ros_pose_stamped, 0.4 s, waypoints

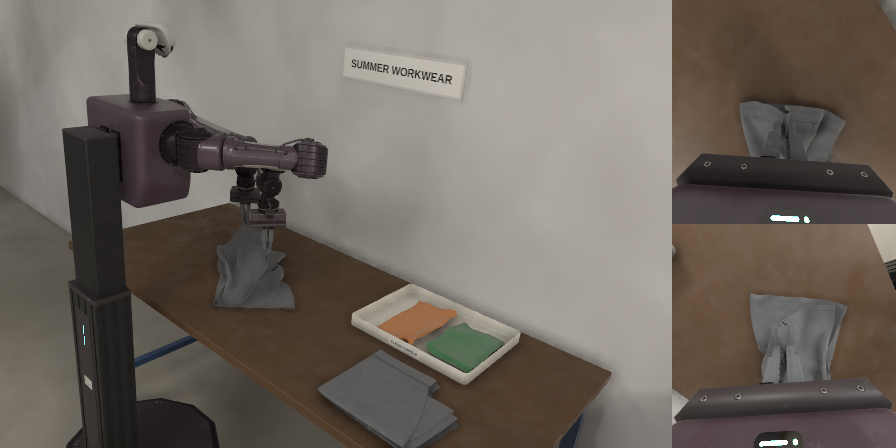R 356 -207 993, 0 -1 -100, -83 55 -1, 6. L 538 120 947, 8 7 -99, 67 -74 0, 8. Base. Camera -808 -1480 1757, 71 60 -36, 67 -74 8
right_pose: {position: {x: 0.3562, y: -0.2071, z: 0.9933}, orientation: {x: 0.472, y: -0.881, z: 0.003, w: 0.000}}
right_gripper: {position: 0.0062}
left_pose: {position: {x: 0.5382, y: 0.1197, z: 0.9472}, orientation: {x: -0.932, y: -0.359, z: -0.049, w: 0.019}}
left_gripper: {position: 0.0079}
base: {forward: 0.0000, left: 0.0000, turn_left: 0.000}

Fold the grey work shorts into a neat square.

right_pose: {position: {x: 0.3295, y: -0.1774, z: 1.0233}, orientation: {x: 0.474, y: -0.881, z: 0.003, w: -0.001}}
right_gripper: {position: 0.0070}
left_pose: {position: {x: 0.5236, y: 0.1388, z: 0.9632}, orientation: {x: -0.930, y: -0.364, z: -0.053, w: 0.015}}
left_gripper: {position: 0.0065}
base: {forward: 0.0002, left: 0.0000, turn_left: 0.000}
